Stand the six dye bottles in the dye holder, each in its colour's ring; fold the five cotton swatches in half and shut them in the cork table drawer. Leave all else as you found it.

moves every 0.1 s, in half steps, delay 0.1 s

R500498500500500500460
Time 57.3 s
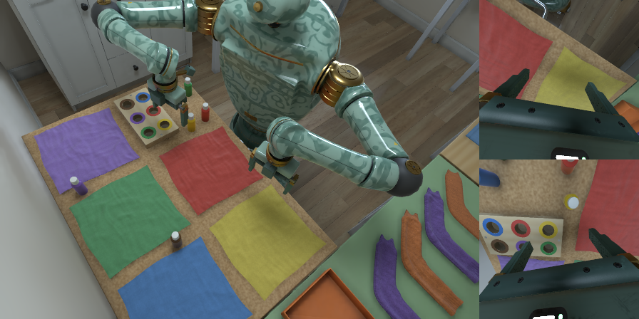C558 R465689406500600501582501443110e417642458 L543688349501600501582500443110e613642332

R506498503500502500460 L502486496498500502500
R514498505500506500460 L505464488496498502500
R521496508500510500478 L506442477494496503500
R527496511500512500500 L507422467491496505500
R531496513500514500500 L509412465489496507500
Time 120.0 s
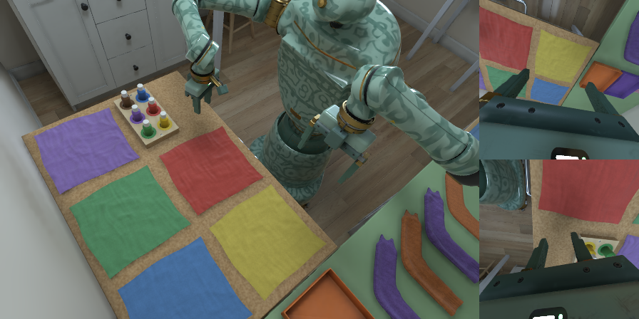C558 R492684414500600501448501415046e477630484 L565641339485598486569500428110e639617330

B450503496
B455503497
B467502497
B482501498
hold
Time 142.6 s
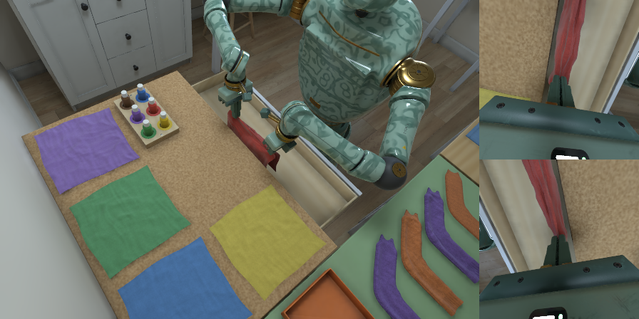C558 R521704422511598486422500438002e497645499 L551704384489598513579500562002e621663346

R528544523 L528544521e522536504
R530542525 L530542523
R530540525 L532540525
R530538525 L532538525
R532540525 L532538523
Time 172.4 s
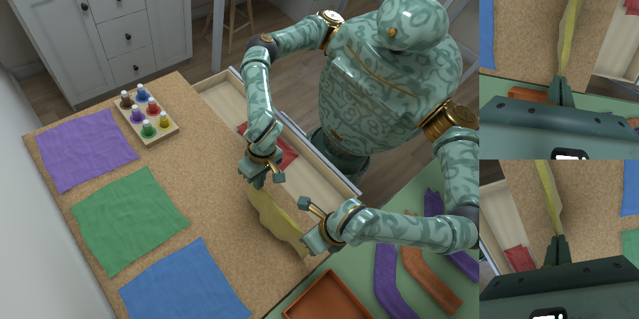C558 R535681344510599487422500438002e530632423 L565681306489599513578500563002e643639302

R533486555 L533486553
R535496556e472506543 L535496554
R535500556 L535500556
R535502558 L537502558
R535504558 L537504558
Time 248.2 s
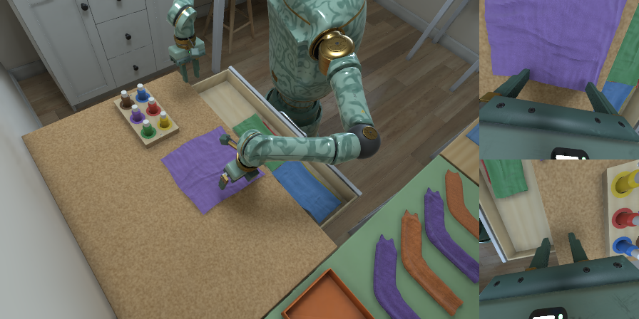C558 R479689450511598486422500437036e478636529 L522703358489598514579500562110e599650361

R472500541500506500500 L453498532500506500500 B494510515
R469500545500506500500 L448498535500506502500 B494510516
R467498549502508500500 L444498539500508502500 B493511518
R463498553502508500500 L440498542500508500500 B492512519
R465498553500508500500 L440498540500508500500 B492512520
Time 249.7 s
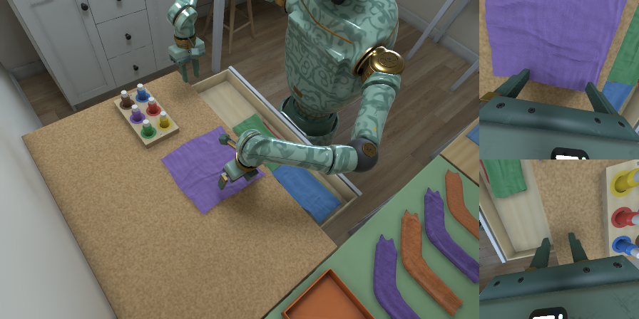C558 R479690450511598486422500438036e485636528 L521704358490599514579499561110e599655355

R469498547500506500500 L448498537500506502500 B494511517
R472500541502506500500 L453500532500506500500 B494510515
R474500538502506500500 L457498528500506500500 B495509514
R479498534500504500500 L463496527500504502500 B496508512
R481498526500504500500 L468498523500504502500 B496506510
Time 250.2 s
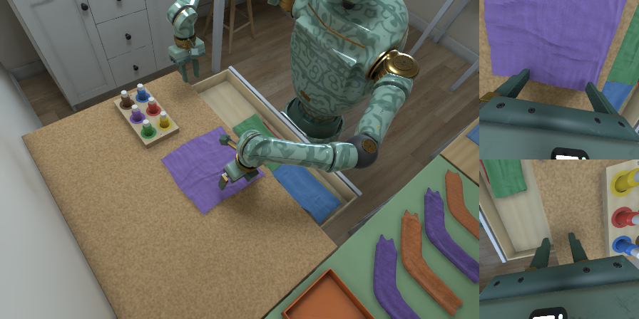C558 R479690450511598486422500438036e489636527 L522703358490599514579500561110e599655357

R486498521 L476500516 B496505508
R490498517500502500500 L483498512500502500500 B498504506
R495498510 L491498509 B499502503
R496500504 L496500504
hold
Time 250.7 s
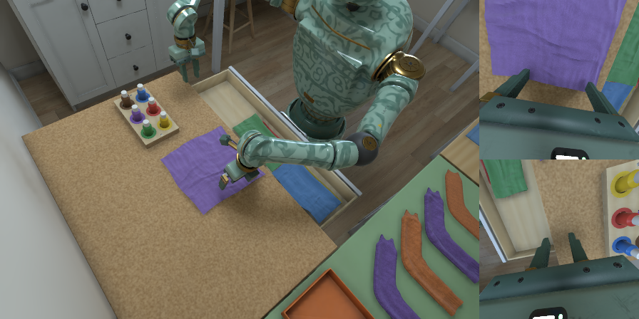C558 R479690450511598486422500438036e491636527 L522703358489598514579500562110e599654359

hold
hold
R514502483 L500498500500500500495
R528504465 L498498500
R540506444 L496498496500500500495
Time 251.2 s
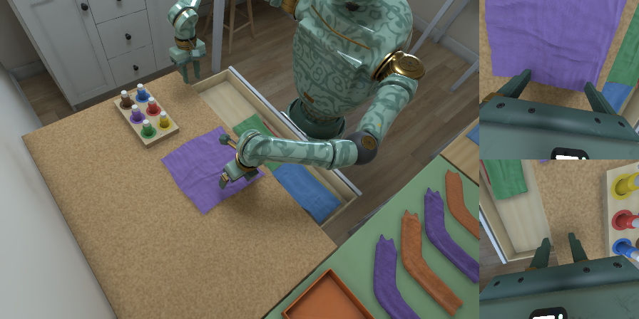C558 R481690446511598486422500437036e491636524 L521703358490598514579500561105e599654360

R549508432 L494496495
R553510427 L494496495500500500495
R553510427 L494496497
R550510424 L494496497500498500495
R544512422 L494496495
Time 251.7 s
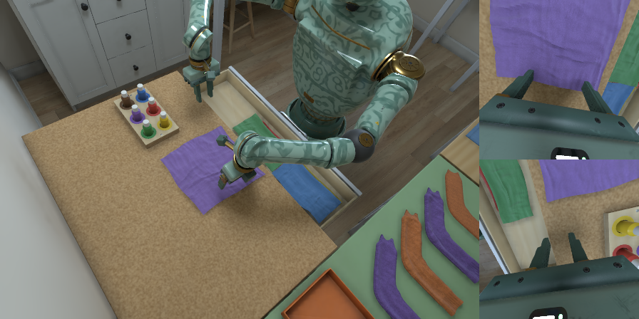C558 R495693426511599487422500437036e492638505 L519703357490598514579499562090e597653361

R524516420 L494498495500500502495
R504518416 L494498497
R482520420 L494498495500500500495
R465522424 L492496495
R460522432 L494496497498500500495
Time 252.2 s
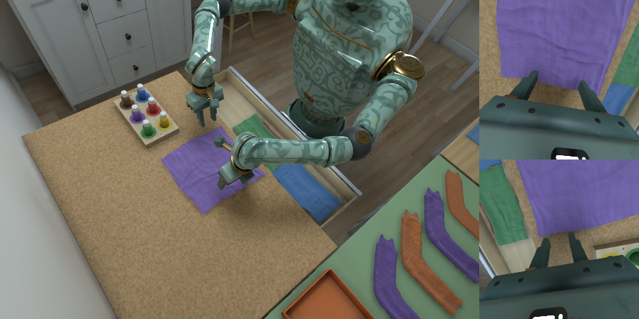C558 R495698406511599487422501438036e498640487 L518703356489598514579500562080e595652362

R463518442 L496496498
R472512457 L498498498500500500495
R479508470 L498498500
R487504485 L500498502500500500495
R494500497
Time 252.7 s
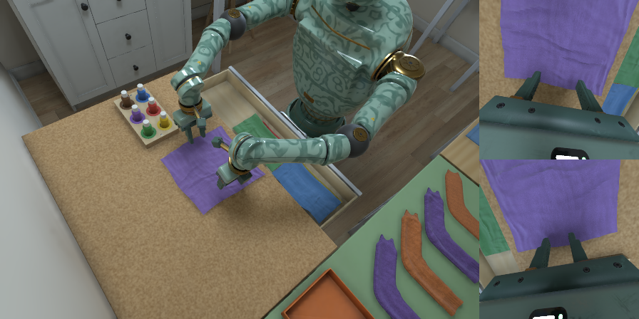C558 R487702393511598487422501438036e511644466 L517702355489598514579500562065e593651364

L500498502500500500495
hold
L502498500500500500495
L502498500
L502498500500500500495
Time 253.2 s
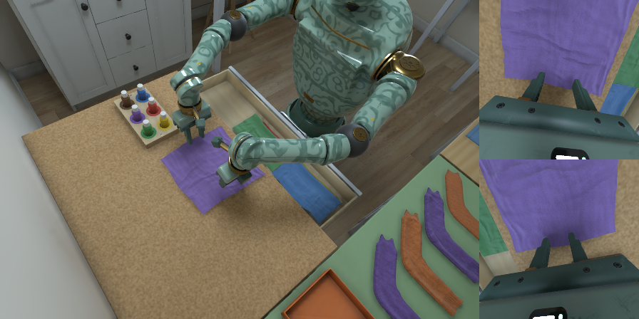C558 R487702393511598486422500438036e512645466 L517702355490598514579500562055e593651364

hold
L500498500500500500495
hold
R500496500 L502498502500500500495
hold
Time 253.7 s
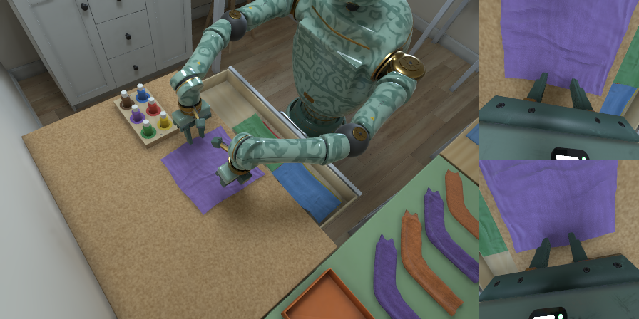C558 R487702393511598486422500438036e512645466 L516702355490598514579500562040e593651364

L502498500500498500496
hold
R502508502 L500508500
R502526502 L500526502
R500536500 L500538502
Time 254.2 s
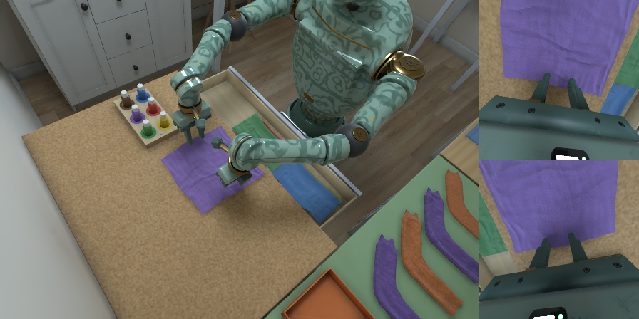C558 R487703393511598486422500438036e512645465 L517704355490598514578500563036e593652364

R500536500 L500540500
R500530500 L502530500
R500524502 L502524502
R500514500 L500516500
R502510500 L500510500
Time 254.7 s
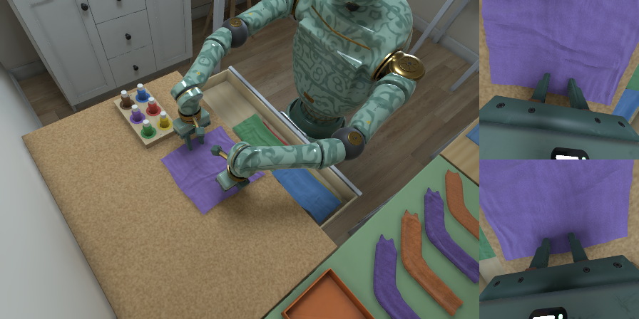C558 R486712393511598486422500438036e513650464 L517713355490598514578499562036e593657365

R502506500 L502504502
hold
L502504500500500500500
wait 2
R502504500500500500495 L500504500500500500495
hold
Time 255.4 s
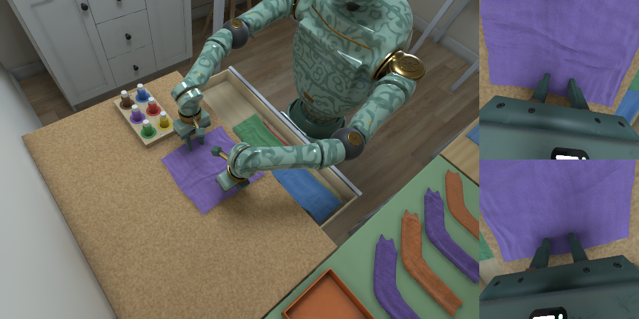C558 R486713393511598486422500437036e514651464 L517713355489598513578500562036e593657365

R500504500500500500495 L502504500500500500495
hold
R500504500500500500495 L500504500500500500495
hold
R500504500500500500495 L500504500500500500495
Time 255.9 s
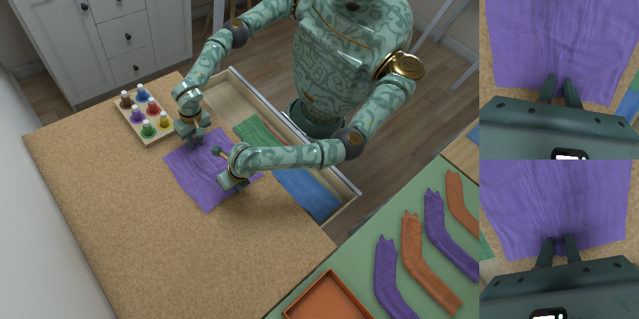C558 R487713393511598486422500437023e514651464 L517713355489598513578500562021e593657365

hold
R498504500500500500495 L500504500500500500495
hold
R500504500500500500496 L500504500500500500497
hold
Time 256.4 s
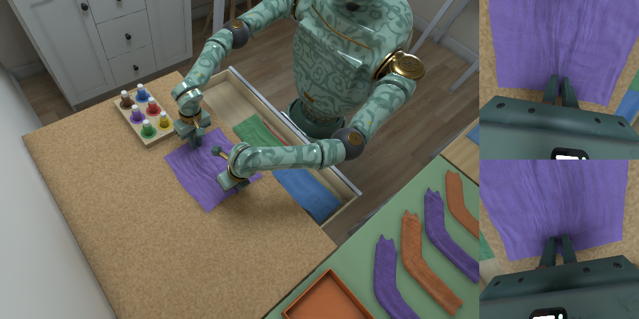C558 R487713393511598487422500437009e514651464 L517713355489598513578500562008e593657365

R500504500500500500497 L502504500500500500497
hold
R498504500500500500497 L500504500500500500497
hold
hold
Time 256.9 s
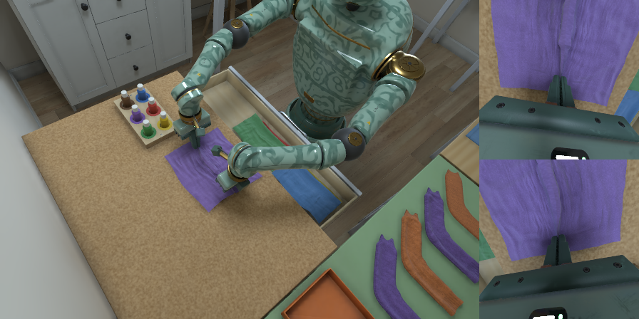C558 R487713393511598487422500437002e514651463 L517713355489598513578501562002e593657365

R500504500500500500505 L500504500500500498505
hold
hold
hold
hold
R498488500 L502488500
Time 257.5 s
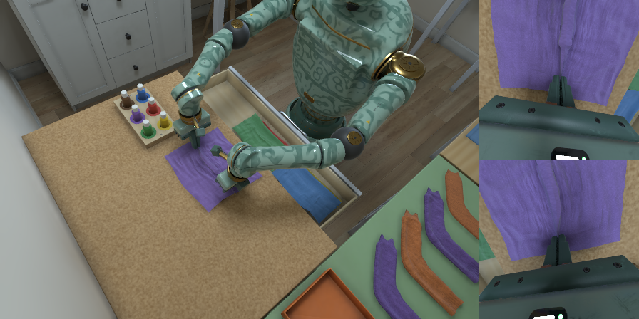C558 R487713393511599487422500437002e514651463 L517713355489599513578500562002e593657365

R498470500 L502470500
R502450502 L502448500
R504436504 L502434504
R505434509 L505434509
R507436513 L509436513
